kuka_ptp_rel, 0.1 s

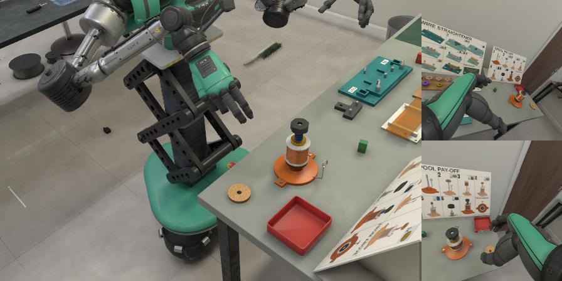R joints 43 64 -16 126 53 -87 78, 512 -268 231, 25 35 -90, 85 -52 3, 60, tips 15 9 124, 23 84 125, 6 84 125, -10 40 66, -21 39 59. L joints 17 30 20 126 77 -79 44, 465 203 245, 6 -87 -49, -100 -5 -4, 96, tips 15 12 123, 21 -106 124, 4 -106 125, -13 -107 122, -28 -104 102. Torso joints 233. Camera 995 -793 779, -55 49 -67, 71 70 -7

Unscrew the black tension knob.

R: PTP_REL {A1 6.01, A2 -5.39, A3 -5.99, A4 -3.59, A5 -3.45, A6 -4.36, A7 -2.09}
R: GRIP(60.1)
L: PTP_REL {A1 -0.03, A2 -0.01, A3 0.04, A4 0.05, A5 0.02, A6 -0.01, A7 0.01}
